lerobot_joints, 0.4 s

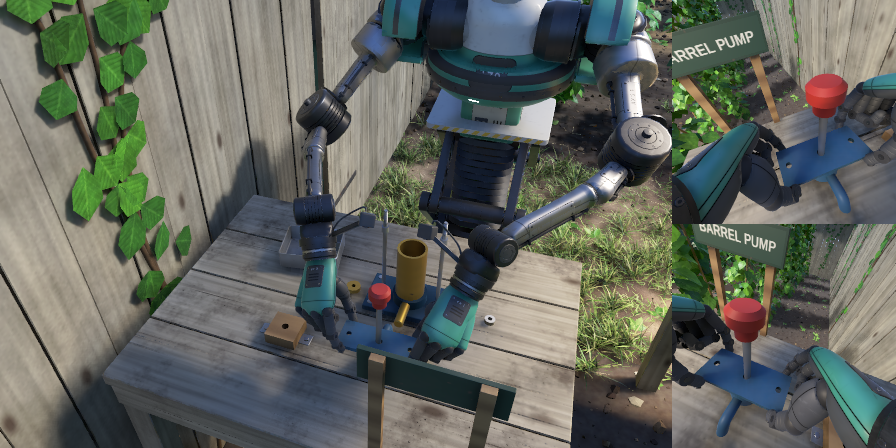R joints 56 26 -46 64 53 -50 28, 674 -127 76, 0 40 -92, 100 2 0, 34, tips 15 12 124, 15 79 126, 6 44 67, -10 40 60, -21 41 54. L joints 73 17 -81 59 -125 40 -121, 672 -6 76, 1 -41 -91, -100 -2 0, 34, tips 15 -14 124, 15 -81 125, 6 -44 67, -10 -40 60, -21 -40 54. Torso joints 272. Base. Camera 1278 115 833, -72 -30 -62, -36 93 -3
{"right_j1.pos": 55.8, "right_j2.pos": 25.9, "right_j3.pos": -46.4, "right_j4.pos": 64.1, "right_j5.pos": 53.5, "right_j6.pos": -49.7, "right_j7.pos": 28.4, "right_grip.pos": 36, "right_thumb_x.pos": 15.4, "right_thumb_y.pos": 12.0, "right_thumb_z.pos": 124.3, "right_index_x.pos": 15.3, "right_index_y.pos": 79.0, "right_index_z.pos": 125.5, "right_middle_x.pos": 6.1, "right_middle_y.pos": 43.7, "right_middle_z.pos": 66.8, "right_ring_x.pos": -9.9, "right_ring_y.pos": 40.4, "right_ring_z.pos": 59.5, "right_little_x.pos": -20.9, "right_little_y.pos": 40.5, "right_little_z.pos": 54.1, "left_j1.pos": 73.3, "left_j2.pos": 17.1, "left_j3.pos": -80.7, "left_j4.pos": 59.0, "left_j5.pos": -124.9, "left_j6.pos": 39.8, "left_j7.pos": -120.9, "left_grip.pos": 35, "left_thumb_x.pos": 15.4, "left_thumb_y.pos": -13.5, "left_thumb_z.pos": 124.3, "left_index_x.pos": 15.4, "left_index_y.pos": -80.5, "left_index_z.pos": 125.4, "left_middle_x.pos": 6.1, "left_middle_y.pos": -43.8, "left_middle_z.pos": 67.0, "left_ring_x.pos": -9.9, "left_ring_y.pos": -40.3, "left_ring_z.pos": 59.5, "left_little_x.pos": -21.2, "left_little_y.pos": -39.8, "left_little_z.pos": 53.8, "t1.pos": 271.8, "forward.pos": 0.0, "left.pos": 0.0, "turn_left.pos": 0.0}

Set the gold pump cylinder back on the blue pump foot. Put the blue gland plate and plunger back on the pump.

{"right_j1.pos": 57.9, "right_j2.pos": 27.6, "right_j3.pos": -45.3, "right_j4.pos": 68.5, "right_j5.pos": 53.4, "right_j6.pos": -54.8, "right_j7.pos": 30.8, "right_grip.pos": 20, "right_thumb_x.pos": 16.4, "right_thumb_y.pos": 34.3, "right_thumb_z.pos": 120.6, "right_index_x.pos": 17.5, "right_index_y.pos": 55.7, "right_index_z.pos": 121.3, "right_middle_x.pos": 6.1, "right_middle_y.pos": 43.7, "right_middle_z.pos": 63.8, "right_ring_x.pos": -9.9, "right_ring_y.pos": 41.4, "right_ring_z.pos": 56.5, "right_little_x.pos": -20.9, "right_little_y.pos": 40.5, "right_little_z.pos": 52.1, "left_j1.pos": 76.4, "left_j2.pos": 19.3, "left_j3.pos": -79.8, "left_j4.pos": 63.8, "left_j5.pos": -123.8, "left_j6.pos": 44.2, "left_j7.pos": -119.8, "left_grip.pos": 19, "left_thumb_x.pos": 16.4, "left_thumb_y.pos": -35.9, "left_thumb_z.pos": 120.2, "left_index_x.pos": 17.4, "left_index_y.pos": -57.5, "left_index_z.pos": 121.4, "left_middle_x.pos": 6.1, "left_middle_y.pos": -43.8, "left_middle_z.pos": 64.0, "left_ring_x.pos": -9.9, "left_ring_y.pos": -41.3, "left_ring_z.pos": 56.5, "left_little_x.pos": -21.2, "left_little_y.pos": -40.8, "left_little_z.pos": 51.8, "t1.pos": 271.8, "forward.pos": -0.1, "left.pos": 0.0, "turn_left.pos": 0.0}
